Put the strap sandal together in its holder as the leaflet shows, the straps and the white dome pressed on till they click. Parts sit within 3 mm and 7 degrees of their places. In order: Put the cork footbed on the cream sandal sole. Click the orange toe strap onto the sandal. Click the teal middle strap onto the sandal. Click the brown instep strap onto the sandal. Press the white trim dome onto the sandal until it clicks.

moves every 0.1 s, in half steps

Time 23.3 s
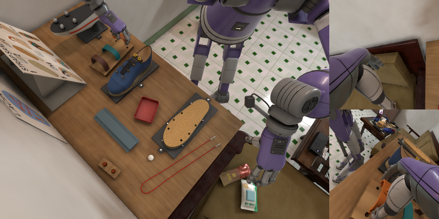C568 R454683420500600500584500446070t515501625i523586626m506586626r490542557e474579446 L567638270500600500508500600096t515512623i521394624m504394625r487393622e638610321

R526408456500502500500e536434503
R541412429e535434495
R553432409499504498500e527446487
R559452398499506498500e515460480
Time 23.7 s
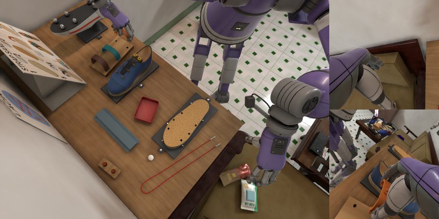C568 R462665406499600501583501444070t515501625i523586626m506586626r490542556e481564445 L567638270500600500507500600096t515512623i521394624m504394625r487393622e638610321

R564470390499506498500e503472472
R564482387e489484466
R566492383499504498500
R565500384497506499500
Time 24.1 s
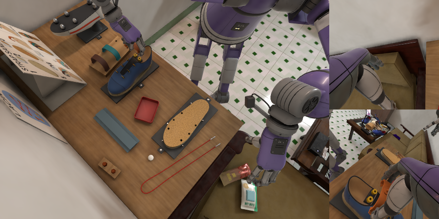C568 R476660382499600502581501442070t515501625i523586626m506586626r490542556e479560437 L567638270500600500507500600096t515512623i521394624m504394625r487393622e638610321

R568508382497506499500
R566510383497506499500
R564512383497506499500
R565514382497506499500
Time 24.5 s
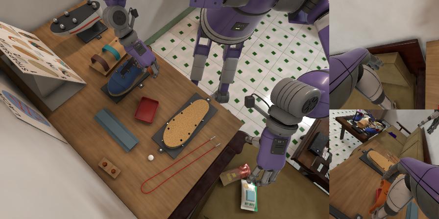C568 R490662357499600502579502439070t515501625i523586626m506586626r490542556e472561420 L567638270500600500508500600096t515512623i521394624m504394625r487393622e638610321

R564516383497506499500
R562516381497506499500
R559518383496506498500
R561522380496506498500
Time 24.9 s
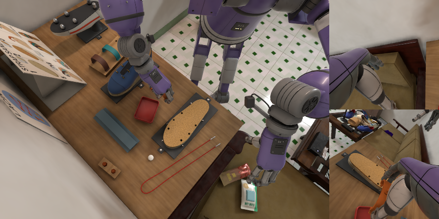C568 R504665333499600502577502436070t515501625i523586626m506586626r490542556e470564395 L567638270500600500507500600096t515512623i521394624m504394625r487393622e638610321

R561530382
R557538387496504501500
R550554399496506501500
R539564418
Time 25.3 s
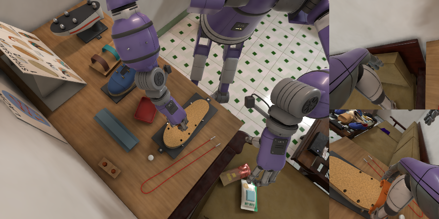C568 R517674310499600502575502434070t515501625i523586626m506586626r490542556e476571368 L567638270500600500507500600096t515512623i521394624m504394625r487393622e638610321

R523558451496504498500
R507542478
R499524491
hold
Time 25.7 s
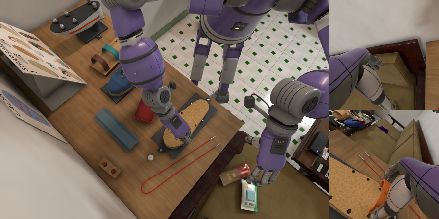C568 R521684303500600501574501433070t515501625i523586626m506586626r490542556e478580360 L567638270500600500508500600096t515512623i521394624m504394625r487393622e638610321

hold
hold
R494508499499502498500
R492518498
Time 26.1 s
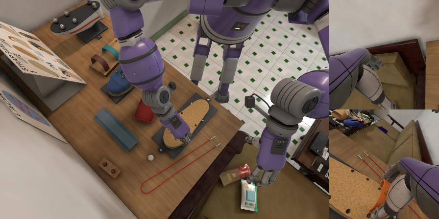C568 R521684302501600500574500432070t515501625i523586626m506586626r490542556e477581360 L567638270500600500508500600096t515512623i521394624m504394625r487393622e638610321

R494522499499502498500
R497520499
R499520498
R499518498
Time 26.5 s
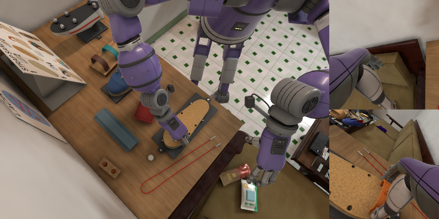C568 R520689302501600500573499432070t515501625i523586626m506586626r490542556e476586360 L567638270500600500508500600096t515512623i521394624m504394625r487393622e638610321

R500518500
R498520501
R498520501
R497524502
